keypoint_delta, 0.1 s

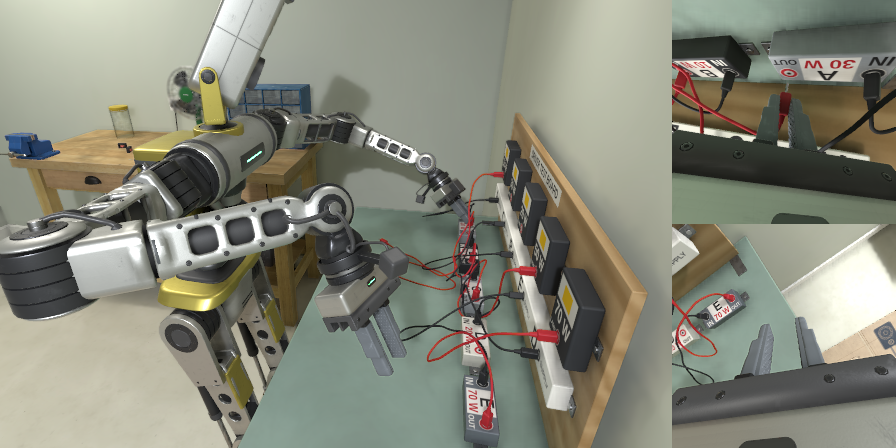R 59 391 403, 39 88 -27, -57 0 -82, 27. L 382 545 1124, 57 68 -46, 63 0 78, 12. Base. Camera 1474, -1 44 90, 100 3 0

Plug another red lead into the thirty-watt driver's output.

R500500500 L499509500492499490507499508 B500500500
